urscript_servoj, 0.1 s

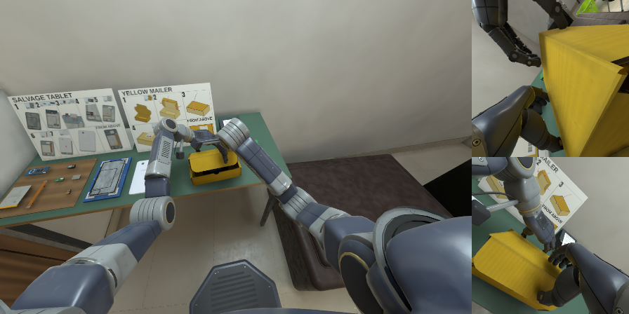R joints 6 42 -40 97 6 -95 33, 540 -43 136, 5 0 -100, 100 7 5, 63, tips 15 7 124, 21 85 125, 4 84 126, -13 85 122, -28 87 109. L joints -8 53 5 45 38 -78 -91, 653 20 55, 30 -10 -95, -3 99 -12, 80, tips 15 1 124, 21 -94 125, 4 -94 126, -12 -95 122, -27 -95 107. Torso joints 559. Base. Camera 110 -14 616, 64 -12 -76, -18 -98 0
servoj([0.1024, 0.7343, -0.7035, 1.6925, 0.1121, -1.6574, 0.5789]) # right
rq_move(89) # right
set_thumb([0.015, 0.007, 0.124]) # right
set_index([0.021, 0.085, 0.125]) # right
set_middle([0.004, 0.084, 0.126]) # right
set_ring([-0.013, 0.085, 0.122]) # right
set_little([-0.028, 0.087, 0.109]) # right
servoj([-0.1391, 0.9295, 0.0832, 0.7799, 0.6707, -1.3558, -1.5826]) # left
rq_move(43) # left
set_thumb([0.015, 0.001, 0.124]) # left
set_index([0.021, -0.094, 0.125]) # left
set_middle([0.004, -0.094, 0.126]) # left
set_ring([-0.012, -0.095, 0.122]) # left
set_little([-0.027, -0.095, 0.107]) # left
set_torso([0.559])
set_base([0.000, 0.000, 0.0000])

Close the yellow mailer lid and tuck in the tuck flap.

servoj([0.1043, 0.7221, -0.7060, 1.6337, 0.0988, -1.5777, 0.5736]) # right
rq_move(122) # right
set_thumb([0.015, 0.009, 0.125]) # right
set_index([0.021, 0.084, 0.126]) # right
set_middle([0.004, 0.085, 0.125]) # right
servoj([-0.1389, 0.9313, 0.0833, 0.7754, 0.6710, -1.3554, -1.5839]) # left
rq_move(42) # left
set_thumb([0.015, 0.000, 0.125]) # left
set_little([-0.027, -0.096, 0.107]) # left
